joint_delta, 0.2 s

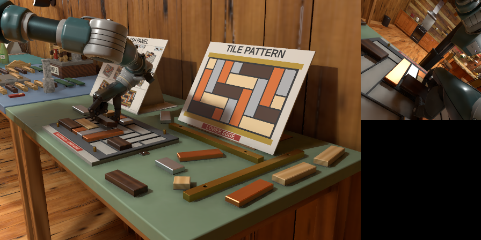R joints 62 69 -83 91 117 -107 -133, 328 -330 881, -23 11 -97, -88 40 26, 19, tips 17 23 107, 17 69 107, 7 45 62, -10 43 56, -22 42 50. Torso joints 717. Base. Camera -559 -1092 1232, 84 46 -29, 47 -88 -2

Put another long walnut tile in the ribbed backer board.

R500496487492497510491485t500509497i501490496m500500500r500500500l501500501 B500500500
